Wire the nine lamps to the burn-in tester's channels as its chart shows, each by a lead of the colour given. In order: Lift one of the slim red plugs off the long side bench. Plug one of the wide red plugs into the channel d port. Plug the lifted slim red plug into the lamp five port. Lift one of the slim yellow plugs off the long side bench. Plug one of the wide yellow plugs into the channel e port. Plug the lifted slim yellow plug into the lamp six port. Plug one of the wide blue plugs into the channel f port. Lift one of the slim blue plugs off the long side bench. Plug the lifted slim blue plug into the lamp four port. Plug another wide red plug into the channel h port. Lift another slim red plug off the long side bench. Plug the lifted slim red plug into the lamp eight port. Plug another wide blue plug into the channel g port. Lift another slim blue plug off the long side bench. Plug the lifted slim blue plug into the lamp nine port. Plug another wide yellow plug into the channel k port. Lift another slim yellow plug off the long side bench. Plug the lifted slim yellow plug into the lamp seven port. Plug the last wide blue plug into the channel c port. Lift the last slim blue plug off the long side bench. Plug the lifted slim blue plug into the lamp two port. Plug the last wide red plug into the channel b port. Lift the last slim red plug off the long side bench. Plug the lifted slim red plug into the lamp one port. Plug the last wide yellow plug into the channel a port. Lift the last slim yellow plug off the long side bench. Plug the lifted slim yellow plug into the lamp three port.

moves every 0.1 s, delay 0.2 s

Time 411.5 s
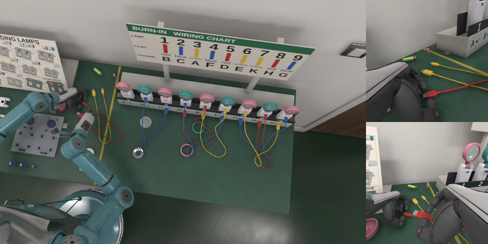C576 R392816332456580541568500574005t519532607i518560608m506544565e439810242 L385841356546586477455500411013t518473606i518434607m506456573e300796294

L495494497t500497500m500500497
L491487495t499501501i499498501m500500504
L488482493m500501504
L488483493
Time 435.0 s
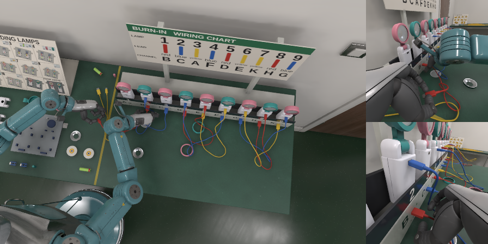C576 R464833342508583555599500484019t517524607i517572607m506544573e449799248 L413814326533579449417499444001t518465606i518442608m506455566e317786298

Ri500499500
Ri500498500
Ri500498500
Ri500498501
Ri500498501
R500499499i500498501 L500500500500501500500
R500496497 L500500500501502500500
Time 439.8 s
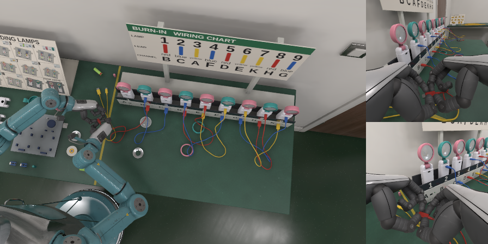C576 R413815326464571561587502549001t518534606i519556608m506544572e454807233 L412814326532580449415500447001t519465606i518442608m506455566e318785298

Rm500500497
hold
Rm500500497 Lt500498499i500502499
Lt500499500i500501500
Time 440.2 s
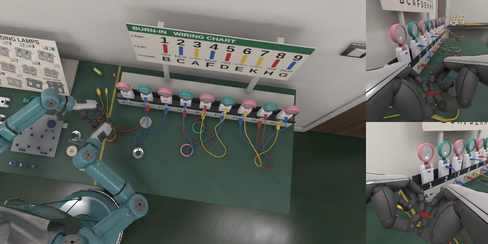C576 R413815326464571561587502549001t518534606i519556608m506544569e454807233 L412814327532580449415500447001t518465606i518442608m506455566e318785298

Rm500500497 Lt500501500i500499500
Lt500502500i500498500
Rm500501498 Lt500503501i500498500
Lt500503500i499497500
Lt500506500i499493500m500500501
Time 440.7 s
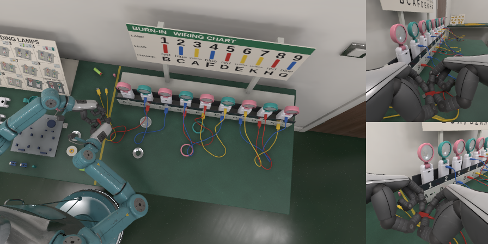C576 R413815326464571561587502549001t518534606i519556608m506544564e454807233 L412814327532580449415500447003t518467606i518441608m506455566e318785298

Lt500506500i499492500m500501505
Lt499506500i499493500m500500506
Li500498500m500500505
Li500501500m500500504
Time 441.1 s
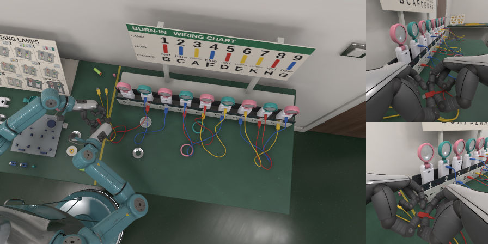C576 R413815326464571561587502549001t517534606i519556608m506545564e454807233 L412814326532580449415500447014t518473606i517433608m506456570e318785298

Lt500498500
Lt500497500
Li500501500
Lt500498500
Rt502511495i502489493
R504499501499503500500t502517491i503483489 L499498501
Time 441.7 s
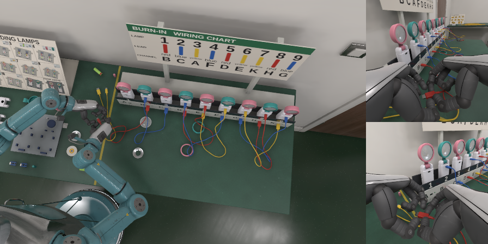C576 R413815326464571561587502549001t517534606i519556608m506545564e454807233 L412814326532580449415500447013t517473606i517434608m506456574e318785298

R508496503499507500500t503520488i503481486 L498496503
R515492506499513499500i501480486e494497513 L496490507
R523490508498518498500t504520488m500500499e492495518 L492486510
R529488510497522498500e489493521 L485487511500499500500
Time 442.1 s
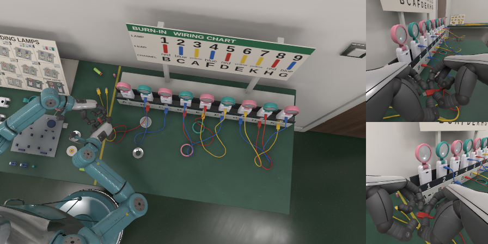C576 R416814327469572562590503543001t516535606i519556609m506545564e452806236 L412813327532580449415500447012t517472606i517433608m506456574e318784298

R530487511497524498500i504481486e486491524 L481489511499498499500
R530486511497525497500e485488525 L482495508499497499500
R529486511497525498500e485486525 L487500505
R526489512498522498500 L493501502499499500500
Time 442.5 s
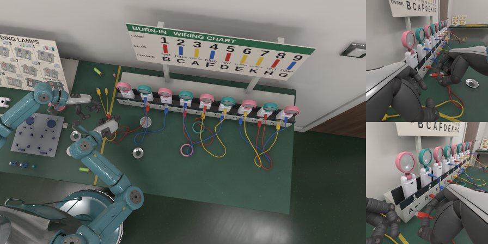C576 R427809330488574566599501516000t516535606i519556609m506545563e449804243 L407808332533580449416500446012t517472606i517434608m506456574e314783300

R522494514498517498500
R515499516499511499500
R508503517500506499500
R504504513
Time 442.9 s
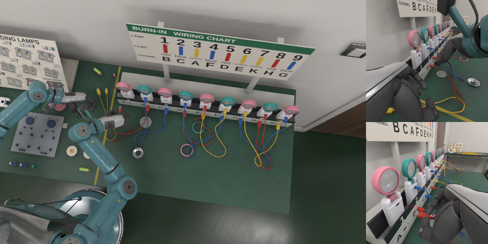C576 R440805336513577563598498482000t517535606i519556609m506545563e442797254 L403807333535579449417500444012t517472606i517434608m506456574e311784300

R502503509
hold
R500501501
hold
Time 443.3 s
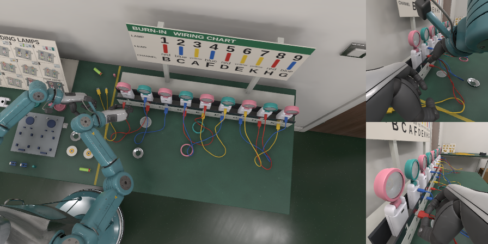C576 R442806341515577562598498479000t517535606i519556609m506545563e440796256 L403808333535579449417500444012t517472606i517434608m506456574e311784300

hold
R500500503498500501500
R501500506497501502500
R501499510495502502500
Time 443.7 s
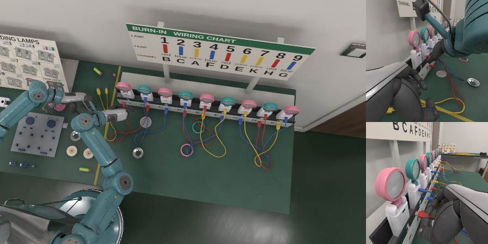C576 R442807341515577562598498479000t517535606i519556609m506545563e440796256 L403808333535579449417500444012t517472606i517434608m506456574e311784300

R502499514493502503500
R502499512493502503500
R501500508496501502500
R500500504498501501500
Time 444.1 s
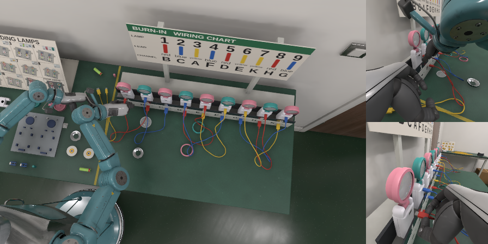C576 R442807346514582555597500476000t517535606i519556609m506545563e437792261 L403808333535579449417500444012t517472606i517434608m506456574e311784300

hold
hold
hold
R500499500500500499500
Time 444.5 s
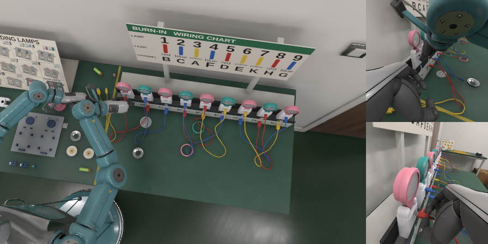C576 R442807347513584552597500475000t517535606i519556609m506545563e434789263 L403808333535579449417500444012t517472606i517434608m506456574e311784300

R500499500499500499500
R500499501
R500500502
R500500502
R500500502
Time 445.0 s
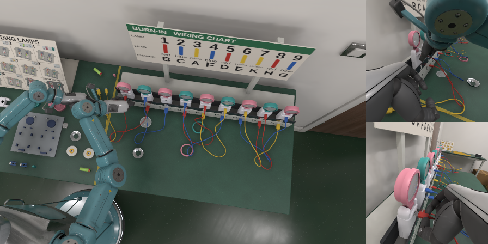C576 R443807348514585551597499475000t517535606i519556609m506545563e434788264 L403808333535579449417500444012t517472606i517434608m506456574e311784300

R501500502
R501500503
R501500503
R500500503
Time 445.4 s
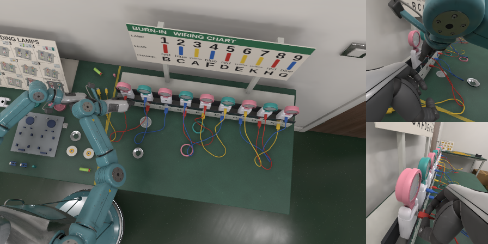C576 R443807348514585551597499475000t516535606i519556609m506545563e434788264 L403807333535579449417500444012t517472606i517434608m506456574e311784300

R500500503
hold
hold
hold
hold
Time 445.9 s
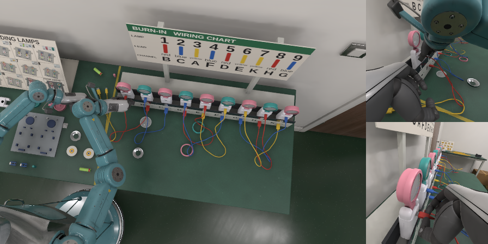C576 R443807348514585551597499475000t516535606i519556609m506545563e434788264 L403807333535579449417500444012t517472606i517434608m506456574e311784300

R500500504500501502500
R500499505499502504500
R501499505
R501499506
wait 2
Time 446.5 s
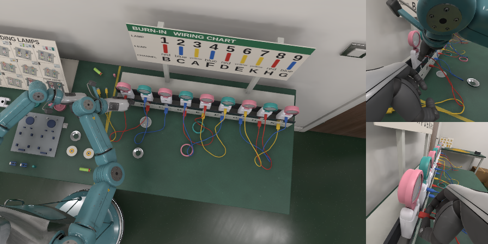C576 R443807349512586550596502473000t515535606i519555608m506545563e433786265 L403807333535579449417500444012t517472606i517434608m506456574e311784300

hold
R501499505501500502500
R501499506501499503500
R501499506501499502500
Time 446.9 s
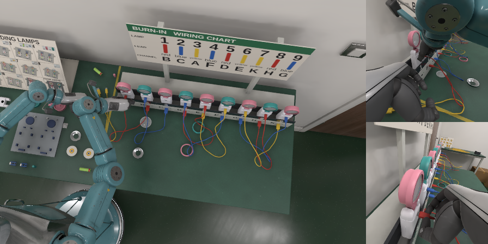C576 R443807349512586550596503473000t515535606i519556608m506545563e433786265 L403807333535579449417500444012t517472606i517434608m506456574e311784300

R501499507t506520488
R501499508
hold
R501499506
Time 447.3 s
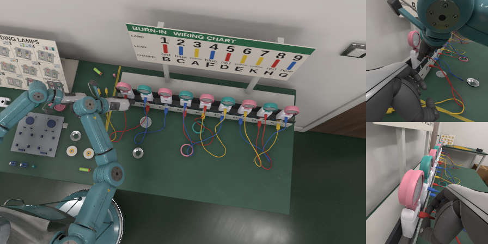C576 R443807350509586551596505474000t515535606i519556608m506545563e433786265 L403807333535579449417500444012t517472606i517434608m506456574e311784300

hold
hold
R501499503
R500500502t504515492i503485490
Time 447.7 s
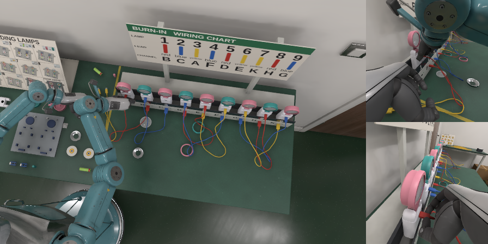C576 R443807350509586551596505474000t515535605i519556608m506545563e432786265 L403807333535579449417500444012t517472606i517434608m506456574e311784300

R500500501t501505497i501494497
Rt500499500i499500500
Rt500499500i500501500
R500500502t500498500i500501500
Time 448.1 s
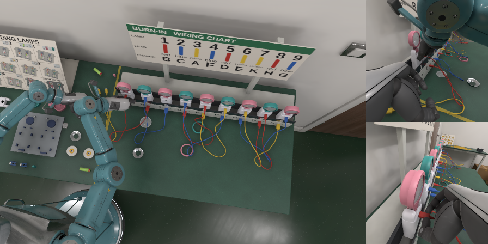C576 R443807350509585552596505474001t515535606i518557609m506545563e433786265 L403807333535579449417500444012t517472606i517434608m506456574e311784300

Rt500497500i500502499
Rt500494501i499506499m500500502
Rt501492501i499509499m500499506
Rt502496500i499507499
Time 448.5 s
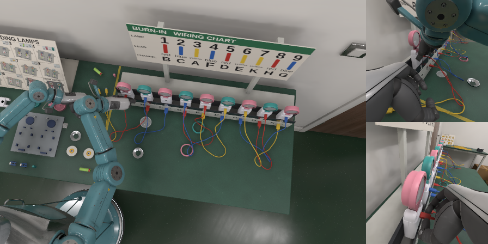C576 R443807350509585551596505474007t515531606i518560608m506545563e433786265 L403808333535579449417500444012t517472606i517434608m506456574e311784300

Rt502500500i500503500m500500506
Rm500500506
Ri500499500m500500505
Ri500499500
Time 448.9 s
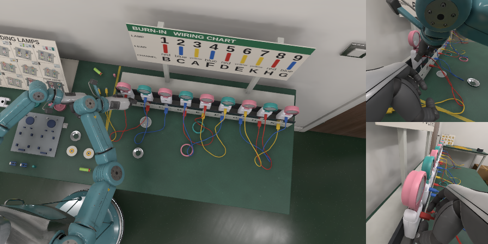C576 R443807350509585551596505474013t517527606i518567608m506544571e433786265 L403808333535579449417500444012t517472606i517434608m506456574e311784300

hold
hold
R500498499 L500503502500498500500
R500495497 L501507505500495500500
R499489493e508499499 L502513508500491500500
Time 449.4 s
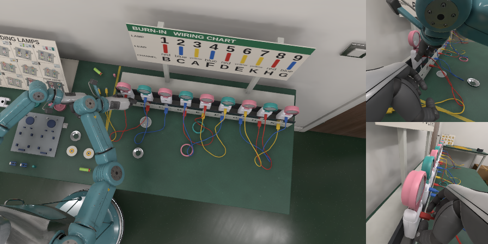C576 R443806350509585551596505474012t517528606i518566608m506544574e433786265 L403808333535579449418500443012t517472606i517434608m506456574e311784300

R496483489501499500500 L502516510500489500500
R491480486501494500500 L502514509500491500500
R485481485502489500500 L502509506500494500500
R478488485503483499500 L501505502500496500500
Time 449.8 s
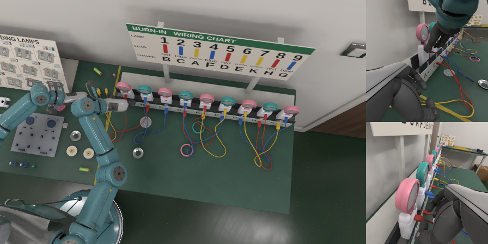C576 R441801347508585552597506476012t517528606i518566608m506544574e435786265 L404813337541579454425500434012t517472606i517434608m506456574e310787299

R472494487503478499500
R469497489504476498500 L500500500
R468498490504475498500e512512485
R470498490504476499500e512509486
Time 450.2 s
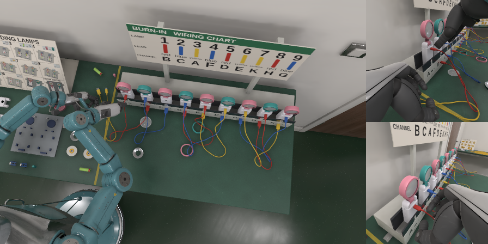C576 R431796341495582556600504503012t517528606i518566608m506544574e440791260 L404815338543579456429500430012t517472606i517434608m506456574e310788299

R473498491504479499500e510508488
R480499494503485499500
R488500496501490500500
R495499498
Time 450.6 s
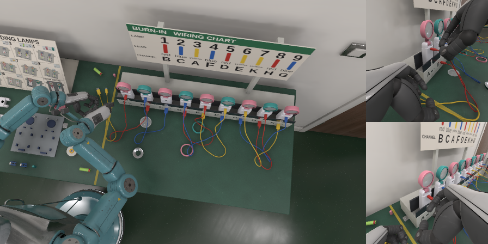C576 R417795337477579557593500537012t517528606i518566608m506544574e445796253 L405815338543579456428500430012t517472606i517434608m506456574e310788298

R498499500500498500500
hold
hold
B500500501
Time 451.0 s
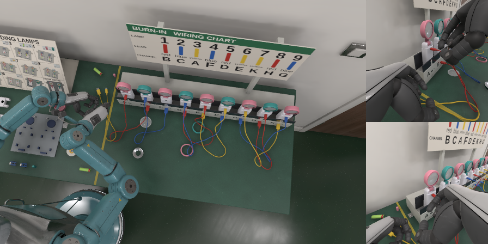C576 R415795337475579556591500541012t517528606i518566608m506544574e445797253 L405815338543579456428500430012t517472606i517434608m506456574e310788298

B499503511
B498507528
R498500500 L498500501 B497511544
B497513552
B497512549
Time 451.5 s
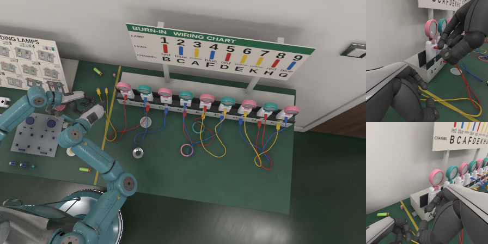C576 R405795340471579554589500546012t517528606i518566608m506544574e438797260 L395815341545579458433500426012t517472606i517434608m506456574e299788295

B498509537
B499505519
hold
hold
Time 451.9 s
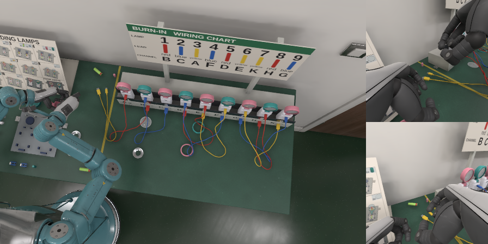C576 R382795346465579550582500557012t517528606i518566608m506544574e427797269 L371815345550579464443500418012t517472606i517434608m506456574e285788289

hold
hold
R503505503500501500500 L495500494
R509512506500503500500 L489500486
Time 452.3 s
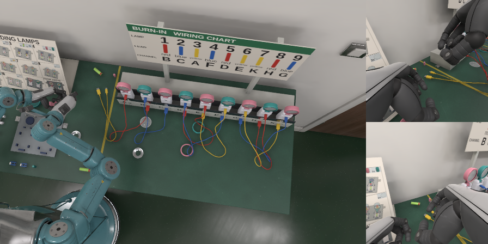C576 R381795346465579550582500558012t517528606i518566608m506544574e426797270 L370815345550579465443500418012t517472606i517434608m506456574e285788289

R517523511500506500500 L481501476
R523532515500509500500t500497500i499503500 L476500469
R528538518500510499500 L479500473
R530541520500511499500e504506493 L486500482
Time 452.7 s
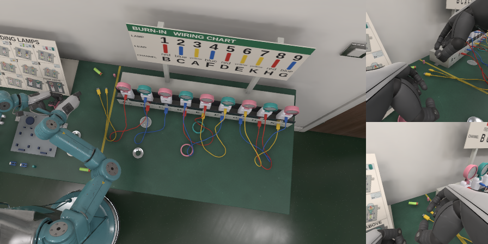C576 R385800349467579551584500554012t517528606i518566608m506544574e427798268 L365815340550579465443500418012t517472606i517434608m506456574e277791286

R531543520500511500500i500501500 L493500491
R529542519500510500500
R522538515500508500500
R515532510500506500500
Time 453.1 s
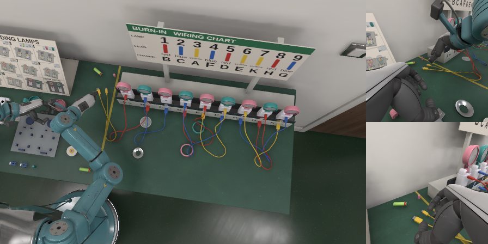C576 R399820358477580556592500539016t517525606i517569608m506544574e428802264 L359815331551579465443500418012t517472606i517434608m506456574e267795281

R508522505500504500500
R503513502
hold
hold
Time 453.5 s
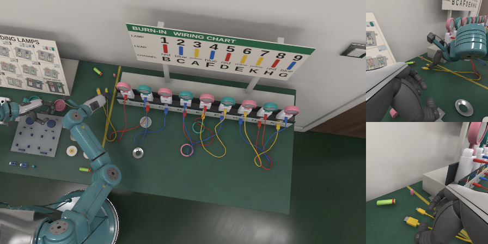C576 R405832362481580557595500531016t517525606i517569608m506544574e426804263 L359815331551579465443500418012t517472606i517434608m506456574e267795282

R500500500
hold
R499501500
R496506502
R492511503
R491513504e493499503
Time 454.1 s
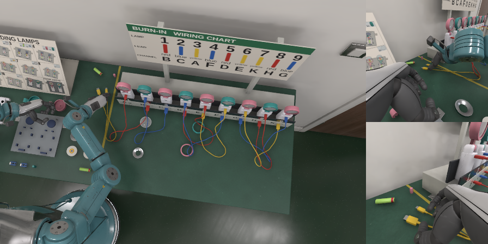C576 R405833362481580557595500531016t517525606i517569608m506544574e425804263 L359815331551579465443500418012t517472606i517434608m506456574e268795282

R492514504
R495512503
R497509502
R496505501
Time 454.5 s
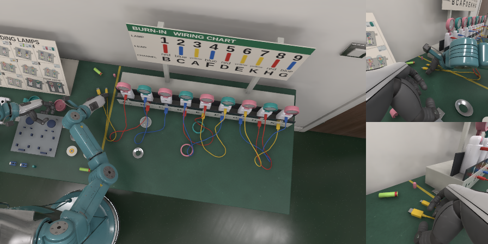C576 R401839364481580557595500531016t517525606i517569608m506544574e421804264 L359815331550579465443500418012t517472606i517434608m506456574e268795282

R492502500
R490501499
R491499499
R497492498
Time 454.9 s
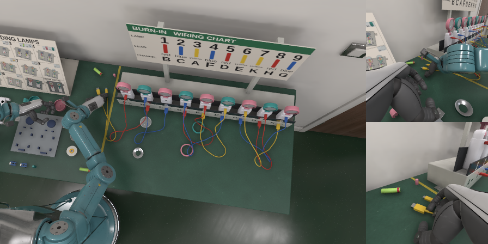C576 R399840364481580557595500531016t517525606i517569608m506544574e419804265 L359815331550579465443500418012t517472606i517434608m506456574e268795282

R504484496
R509482494
R511484494
R507490496
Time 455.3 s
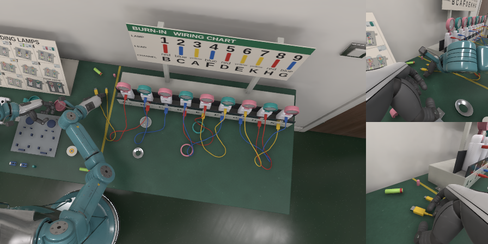C576 R399836363481580557595500531016t517525606i517569608m506544574e421804264 L359815331551579465443500418012t517472606i517434608m506456574e268795282

hold
hold
hold
R499503503
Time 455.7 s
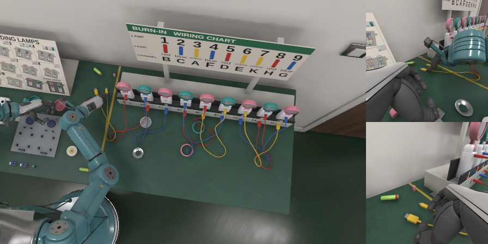C576 R401833361481580557595500531016t517525606i517569608m506544574e423804264 L359815331551579465443500418012t517472606i517434608m506456574e268795282

R499508506500501500500
R498514510500502500500
R499518513500502500500
R498516512500502500500
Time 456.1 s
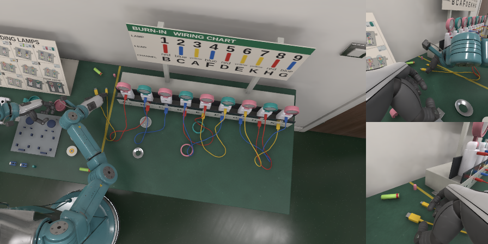C576 R401835363482580557595500530016t517525606i517569608m506544574e422804264 L359815331550579465443500418012t517472606i517434608m506456574e268795282

R498513509
R498508506
R500507503
Rt500502501i500498501
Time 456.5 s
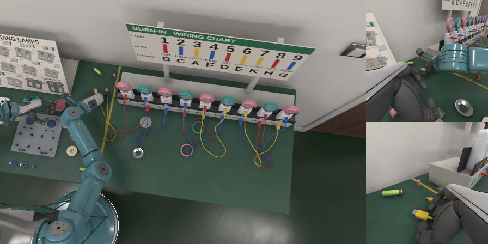C576 R400841368483580558596500528016t517525606i517568607m506544574e416802267 L359815331550579465443500418012t517472606i517434608m506456574e268795282

Rt500504501i500496501
hold
Rt499504500i500496500
Rt499503500i500496501
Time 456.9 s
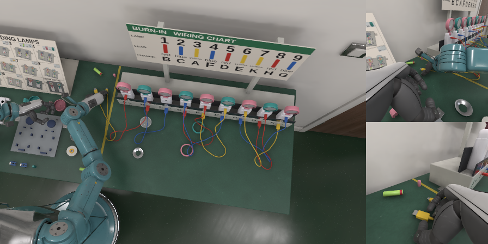C576 R400841368483580558596500528013t518527606i517566607m506544574e416802267 L359815331551579465443500418012t517472606i517434608m506456574e268795282

Ri500496501
Rt499502500i500496501
Rt499503500i500496500
Ri500495500
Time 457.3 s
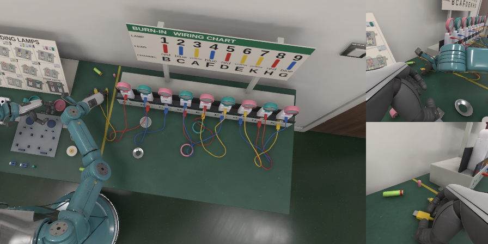C576 R400841368483580558596500528008t518530606i518563607m506544574e416802268 L359815331551579465443500418012t517472606i517434608m506456574e268795282

Rt499503500
Rt499500500i500499500
Rt500503499i501497499m500500498
Ri501496499m500500497
R500504499m500500497e502498501
R500500500t499503499m500500497e503498502
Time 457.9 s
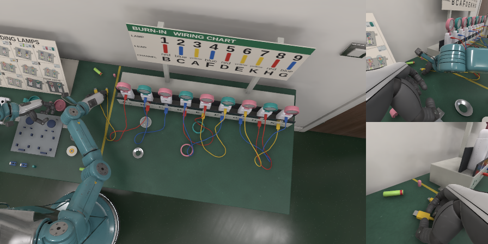C576 R400841368483580558596500528005t519532606i519560607m506544573e416802268 L359815331551579465443500418012t517472606i517434608m506456574e268795282

R500491500m500500497e504498502
R500482500500500500500
R500478500t500502499i500497499m500500497
R500482500i500498499
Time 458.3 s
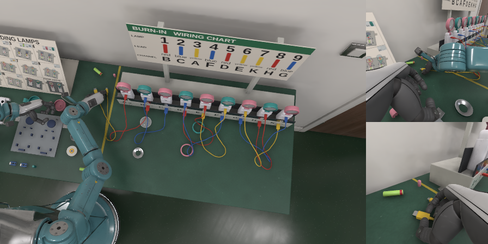C576 R400840368483580558596500528004t518533606i519560608m506544569e417802268 L359815331551579465443500418012t517472606i517434608m506456574e267795282

R500490500m500500499
Rt500501499
Rm500500501
hold
